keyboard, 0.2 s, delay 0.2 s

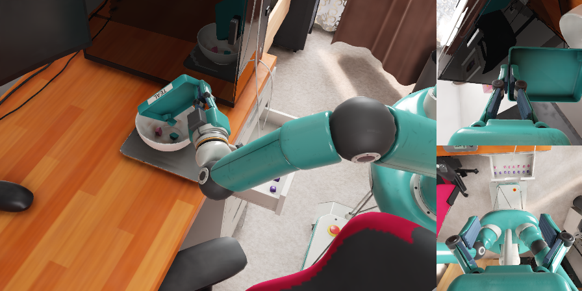R 258 437 874, 0 100 0, 38 0 93, 96. L 12 679 740, -15 -4 99, -73 68 -8, 2. Camera 1116, 5 76 65, 100 -7 0

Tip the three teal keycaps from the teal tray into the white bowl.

L> d7 f6 s3 i4 q4 j2 x2
